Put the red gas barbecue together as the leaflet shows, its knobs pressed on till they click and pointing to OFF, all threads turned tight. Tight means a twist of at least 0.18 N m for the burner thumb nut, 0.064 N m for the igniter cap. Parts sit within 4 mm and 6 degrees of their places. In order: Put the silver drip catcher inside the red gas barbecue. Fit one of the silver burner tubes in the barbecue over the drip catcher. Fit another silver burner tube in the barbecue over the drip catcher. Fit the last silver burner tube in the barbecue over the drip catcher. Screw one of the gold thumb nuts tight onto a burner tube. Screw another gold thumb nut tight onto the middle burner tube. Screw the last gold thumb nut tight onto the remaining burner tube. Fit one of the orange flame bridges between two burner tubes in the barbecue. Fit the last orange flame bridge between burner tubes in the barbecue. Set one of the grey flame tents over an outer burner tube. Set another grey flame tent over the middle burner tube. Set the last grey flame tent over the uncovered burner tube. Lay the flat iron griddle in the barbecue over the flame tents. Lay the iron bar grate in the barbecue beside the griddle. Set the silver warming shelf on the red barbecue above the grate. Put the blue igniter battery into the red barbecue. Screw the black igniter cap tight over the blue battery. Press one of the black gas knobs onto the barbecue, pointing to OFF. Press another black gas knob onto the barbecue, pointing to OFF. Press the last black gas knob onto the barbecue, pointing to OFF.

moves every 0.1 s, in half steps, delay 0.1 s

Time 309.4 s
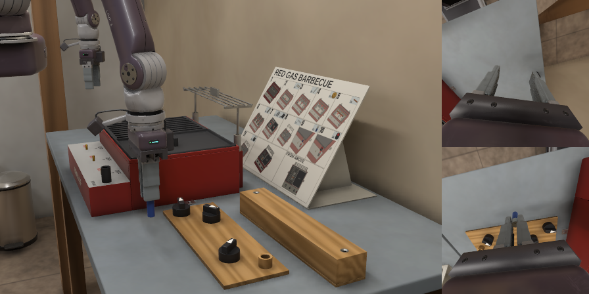C516 R465591473500600500460500592013e442471489 L382573695500600500506500600064e370455664

B466540500
B471535500
B477529499
B483521499
B489513500
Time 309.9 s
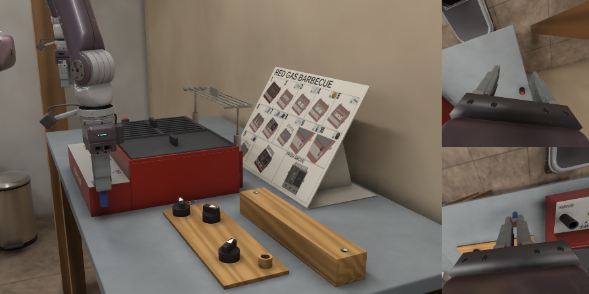C516 R442590484501600500461501592013e418471501 L359573707500600500506500600064e346455676

hold
hold
hold
hold
hold
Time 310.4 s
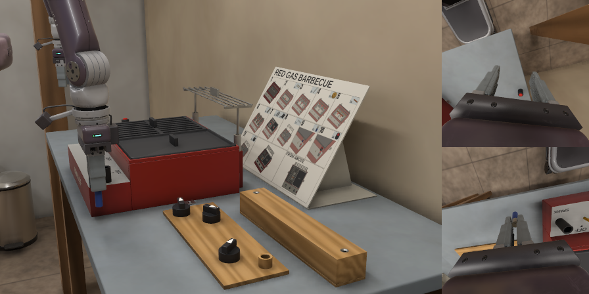C516 R440591485500600500461500592013e414471503 L358573707500600500506500600064e342455678

hold
hold
hold
hold
R495486515500496500500
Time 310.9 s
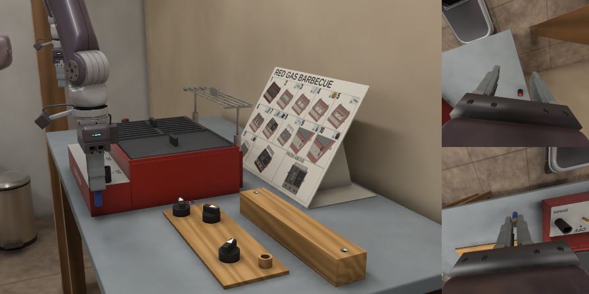C516 R440591485500600500461500592013e414471503 L357573708500600500506500600064e342455678

R494472534500490500500
R491456556500484500500
R489444575502480501500
R487438581502478501500
R488442579502478500500
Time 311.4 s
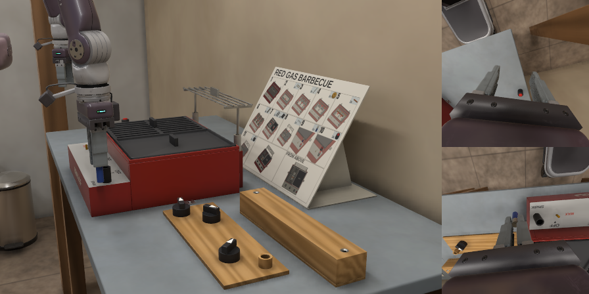C516 R438581499500600500449500586013e413462511 L357573708500600500506500600064e342455678

R490464570502480500500
R491488556502484501500
R493508532500490502500
R496518511
R499514502
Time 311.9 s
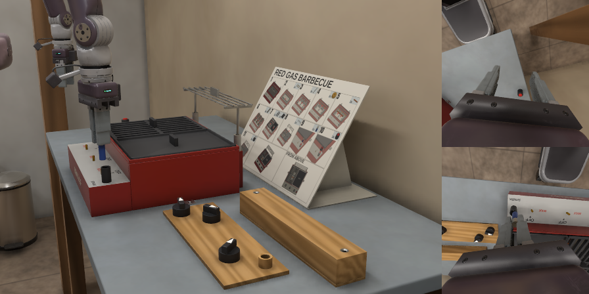C516 R436576513499600500437500578013e413453522 L357573708500600500506500600064e342455678

hold
hold
hold
hold
hold
hold
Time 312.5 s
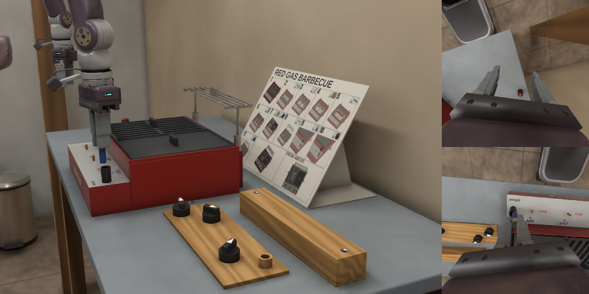C516 R436577514500600500437500578013e414455522 L357573708500600500506500600064e342455678

hold
R501500496501500498500
R505502495
R505506495
R503506495
R501508498
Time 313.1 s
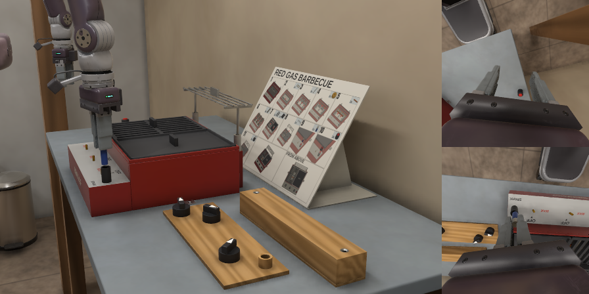C516 R437578513500600500437500578013e414456521 L357573708500600500506500600064e342455678

R500508500
R498508500
R498508499
R498510499
R498510500
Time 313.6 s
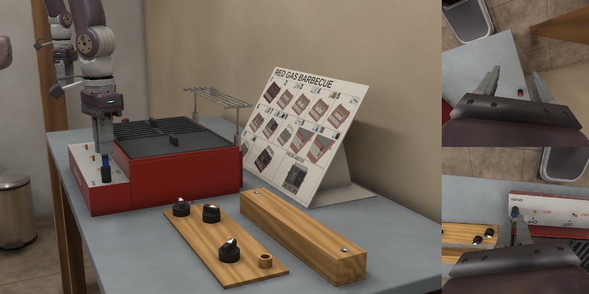C516 R438581513501600500437500578013e415458520 L357573708500600500506500600064e342455678

R498510500
R498508499
R498508499
R498508500
R498510500
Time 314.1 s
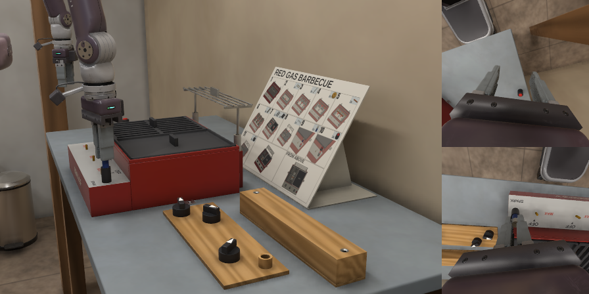C516 R438584512500600500437500578013e417461520 L357573708500600500506500600064e342455678

R498510500
R498508499
R498508499
R498510500
R498508500
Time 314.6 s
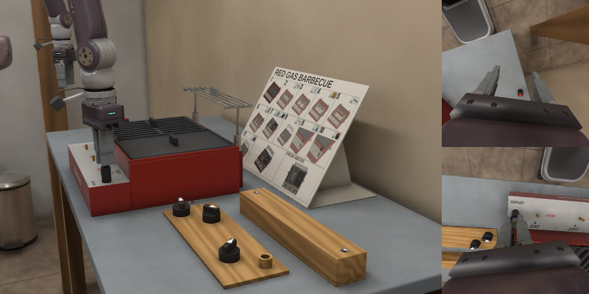C516 R438587512501600500437500578013e418463519 L357573708500600500506500600064e342455678

R498504500
R498498500
hold
hold
hold
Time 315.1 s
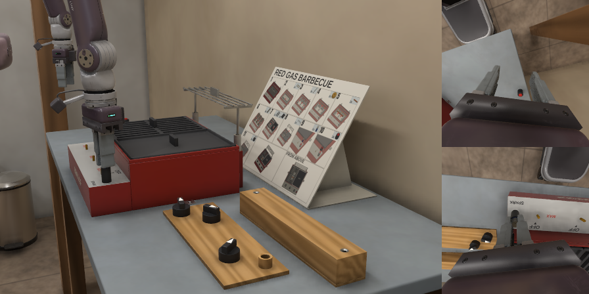C516 R438588513500600500437500578013e418464519 L357573708500600500506500600064e342455678

hold
hold
R498498499500500500513 L520506506500494500500
R498494499500500500540 L544514512500486500500
R500476500500500500540 L570522518500478500500
R499456504500498500516 L592528523500472500500
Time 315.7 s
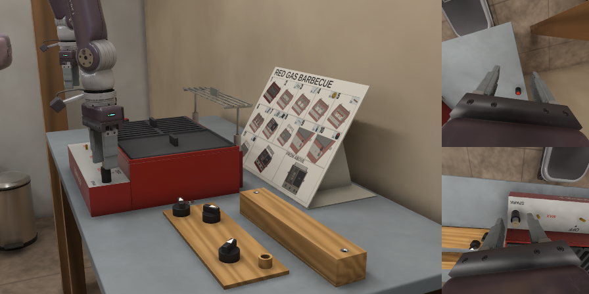C516 R438587512500600500437500578057e418464519 L364575709499600500499500600064e345457679

R496440526500492500500 L603532527501470498500
R493436547500486500500 L604532529501470498500
R492452551500486500500 L604536529500468498500
R494474543500488500500 L599544526500470498500
R497488523 L581552520501476498500
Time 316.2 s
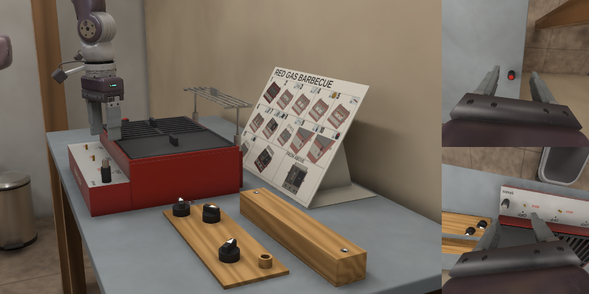C516 R437573522501600499430501572064e413451527 L392585717499600499470501595064e361473683

R498496507502498501500 L561556514501482498500
L532548507501490498500
L511536502501496498500
L500518502
L498504500
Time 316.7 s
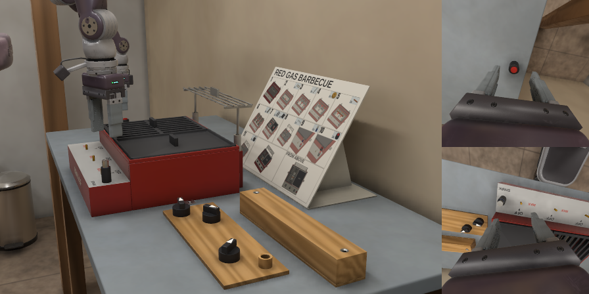C516 R437573523500600500429500570064e413450529 L404597720500600499459501591064e369491684

hold
hold
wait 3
L497500503
hold
L498498500
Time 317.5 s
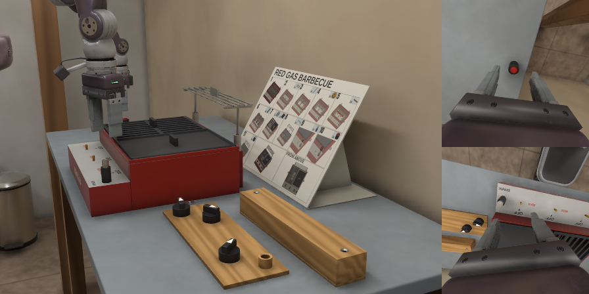C516 R437573523500600500429500570064e413450529 L404598720500600500459500591064e369492685

hold
hold
L506514499500500500481
L512532499
L510544500
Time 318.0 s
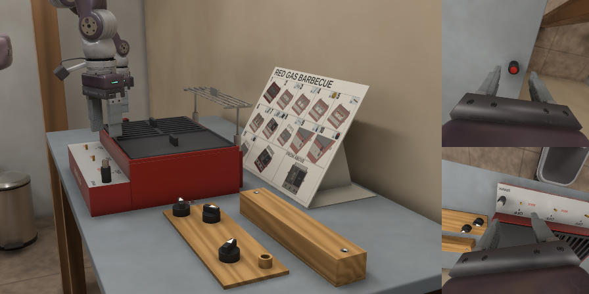C516 R437573523500600500429500570064e413450529 L405600720500600499459500591046e369494685

L506548501
L502546500
L500538498
L498522499
L498510500
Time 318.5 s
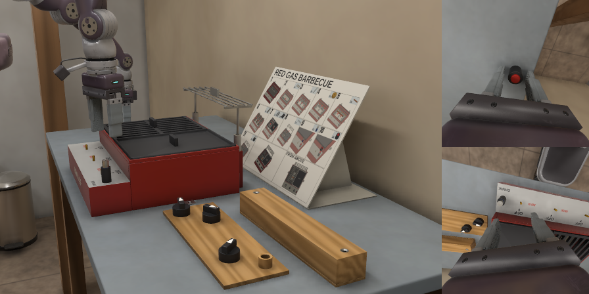C516 R437573524500600500429500570064e413450529 L406612720500600499459501591045e370507684

L498502500
hold
L498498499502500500460
L498498499500500500460
L498498500500500500469
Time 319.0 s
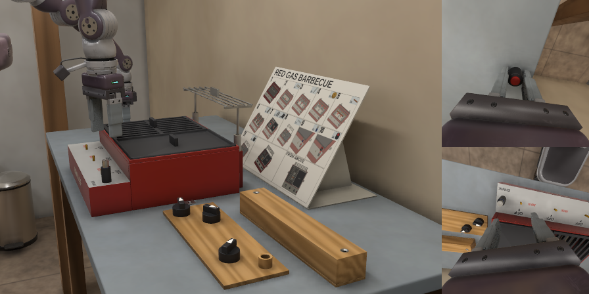C516 R437573524500600500429500570064e413450529 L406613720500600500459500591028e370508684

L498498500
hold
hold
L498490499
L498482499
L500478498
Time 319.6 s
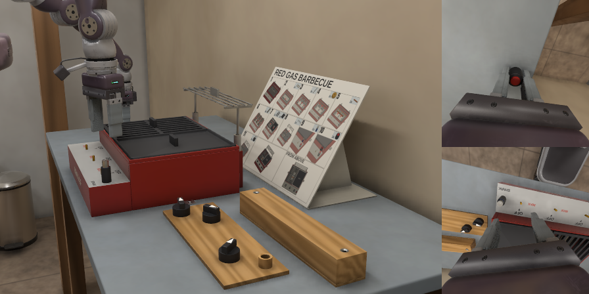C516 R437573524500600500429500570064e413450529 L406612720500600500459500591028e370507684

L500478500
L498486500
hold
hold
hold
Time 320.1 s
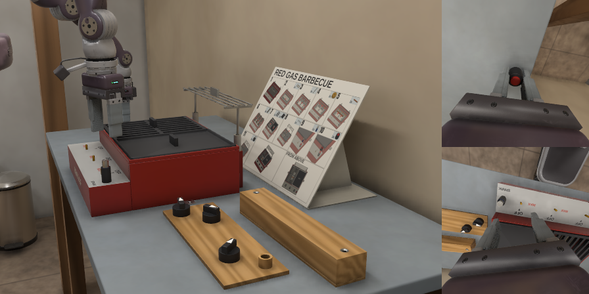C516 R437573524500600500429500570064e413450529 L406609720500600500459500591028e370504684

B499498500
B498490500
B496479500
B493469500
B491460500
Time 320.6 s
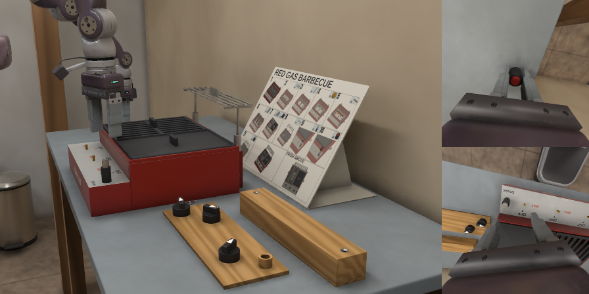C516 R438572519500600500429500570064e414450525 L407609715500600499459501591028e371504680

B490451500
B488444501
B487440501
B486438500
B486436500
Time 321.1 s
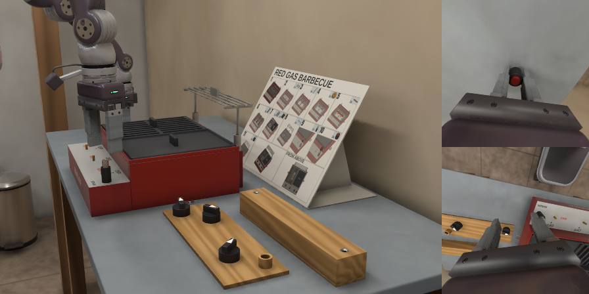C516 R444573488500600500429500570064e419450497 L413609685500600500459500591028e377504653

B486436500
B487439500
B488444500
B489450500
B491458500
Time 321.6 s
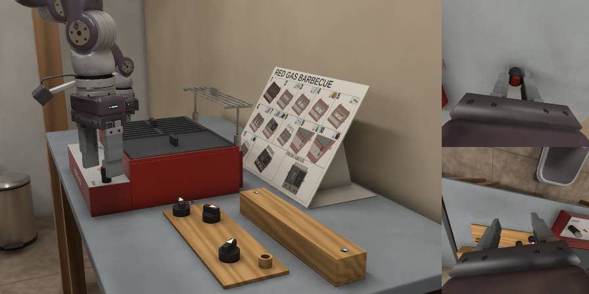C516 R451573454500600501429500570064e426450463 L420608651500600500459500591028e383504619

B493467501
B495476501
B497487500
hold
L497500503
